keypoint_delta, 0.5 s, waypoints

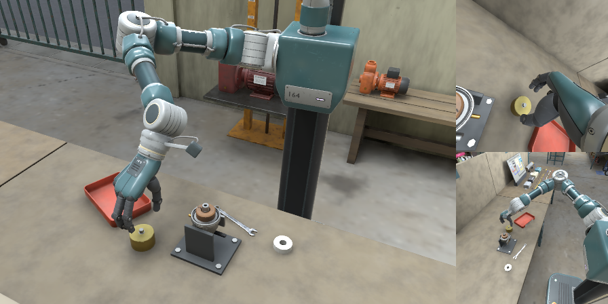R -182 597 624, 0 100 -1, -63 0 -77, 63, tips 15 7 125, 24 86 125, 7 86 126, -10 40 66, -22 39 58. Camera 686, 1 56 83, 100 -1 0

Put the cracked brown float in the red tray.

R595424490490500515509501491t500500500i500500500m500500500r500500500l501500501
